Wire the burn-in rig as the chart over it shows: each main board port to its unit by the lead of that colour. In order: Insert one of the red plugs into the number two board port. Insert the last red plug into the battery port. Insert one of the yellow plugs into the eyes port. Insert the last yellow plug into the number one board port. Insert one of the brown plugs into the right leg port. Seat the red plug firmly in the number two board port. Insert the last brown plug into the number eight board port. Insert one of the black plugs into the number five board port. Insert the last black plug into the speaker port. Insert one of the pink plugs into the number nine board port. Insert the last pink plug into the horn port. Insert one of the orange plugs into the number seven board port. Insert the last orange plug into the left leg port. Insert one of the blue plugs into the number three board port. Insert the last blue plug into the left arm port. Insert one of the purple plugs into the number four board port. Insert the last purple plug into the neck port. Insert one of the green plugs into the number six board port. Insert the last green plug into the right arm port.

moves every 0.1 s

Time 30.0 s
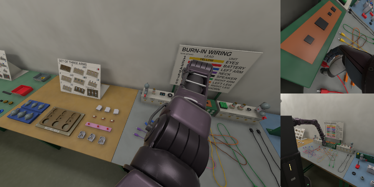C546 R579667365468593519586537464026t513520604i520558605m506558605r492534554l482533549e553560332 E440546

R499492493499500498500
R499485485498501495500t500501500
R497476471496501490500r500500501
R494469459495500487500
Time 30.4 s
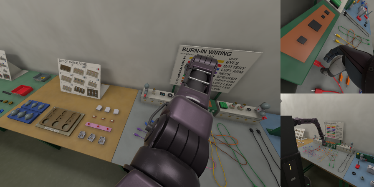C546 R579663361472595518587532463024t513521604i520557605m506557605r492534555l482533550e554553332 E440546

R491468456495499487500
R489473459495500488500
R491484472496500492500
R495494487
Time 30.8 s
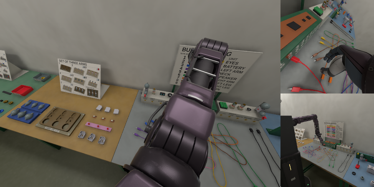C546 R576651344490599511591514462023t513521604i520557605m506557605r492534555l482533550e554541331 E440546

R498499496
hold
hold
R504503504502501508500
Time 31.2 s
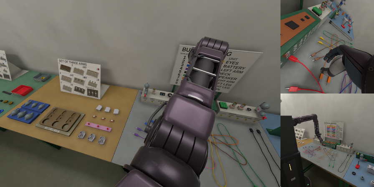C546 R576651343490599510591513462023t513521604i520557605m506557605r492534555l482533550e554540331 E440546

R509507510505501516500
R512508516507501519500
R511508517507500518500
R510508517506500517500
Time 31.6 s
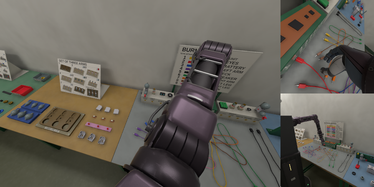C546 R579654349469593517585535462023t513521604i520557605m506557605r492534555l482533550e558543329 E440546

R509509514505500516500
R505508512504500513500
R502508510503499509500e510518494
R500508508502500508500e498516503
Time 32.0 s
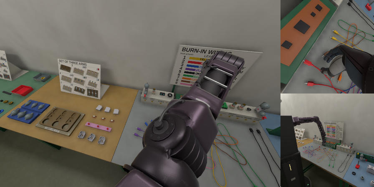C546 R582658354453585523577552465023t513521604i520557605m506557605r492534555l482533550e565549323 E440546

R500507509502500507500e487517512
R500505510502500507500e478517518
R500506512503500507500
R497511516504500507500
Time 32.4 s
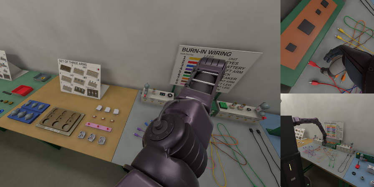C546 R582660357446580524573559466023t513521604i520557605m506557605r492534555l482533550e559556329 E440546

R493517520504500506500
R490517516503500504500
R489513510502500502500
R493506504
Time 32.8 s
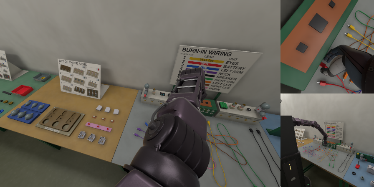C546 R580667364440575527568566469023t513521604i520557605m506557605r492534555l482533550e551569332 E440546

hold
hold
hold
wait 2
R499498500
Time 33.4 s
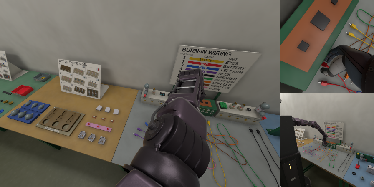C546 R579667365440575527568566469023t513521604i520557605m506557605r492534555l482533550e551570333 E440546

hold
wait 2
Rt500504500i500495500m500495500
hold
Rt500504500i500495500m500495500
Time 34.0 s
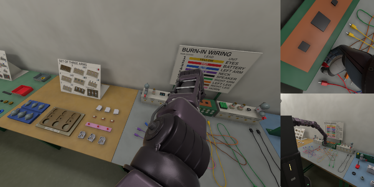C546 R579667365440575527568566469017t513524604i520553605m506554605r492534555l482533550e551570333 E440546

Rt500503500i500495500m500494500
Rt500503500i500495500m500495500
Rt500499500i500495500m500499500
Ri500495500
